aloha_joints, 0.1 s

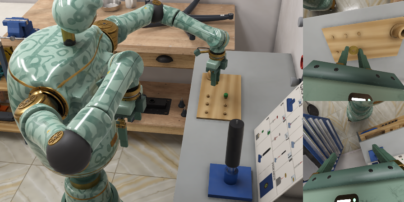R joints 119 46 -84 133 -99 117 -130, 282 -162 360, 0 0 -100, 0 100 0, 110. L joints 85 74 -97 88 114 -89 26, 431 497 119, 0 1 -100, 25 97 1, 29. Torso joints 422. Base. Camera 610 -969 1099, -25 76 -60, 96 28 -4
[1.485, 1.297, -1.687, 1.537, 1.988, -1.561, 0.459, 0.26, 2.084, 0.807, -1.466, 2.330, -1.730, 2.040, -2.261, 1.00, 0.422, 0.000, 0.000, 0.000]

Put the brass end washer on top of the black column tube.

[1.543, 1.246, -1.669, 1.614, 2.032, -1.667, 0.626, 0.17, 2.083, 0.808, -1.466, 2.330, -1.730, 2.039, -2.261, 1.00, 0.422, 0.000, 0.000, 0.000]
